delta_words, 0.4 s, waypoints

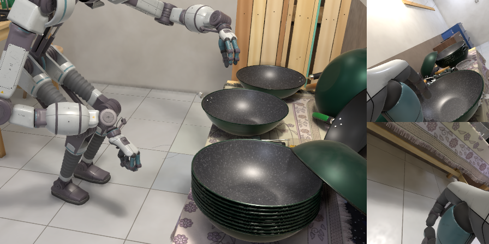R -224 1013 1475, -1 99 -10, 77 -5 -63, 0, tips 24 46 133, 28 69 135, 9 55 79. L 219 582 1730, 10 88 -47, -25 48 84, 43, tips 21 -26 153, 29 -90 155, 6 -90 154. Base. Camera 1347, 1 46 89, 100 -2 0

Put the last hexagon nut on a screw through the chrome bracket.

R right 0 tipaway 0t501504498i501496498m500500500 L right 17 down 58 near 17 tipnear 13 cw 7 tipright 5 open 1t500501500i500500500m500500500 B500500500
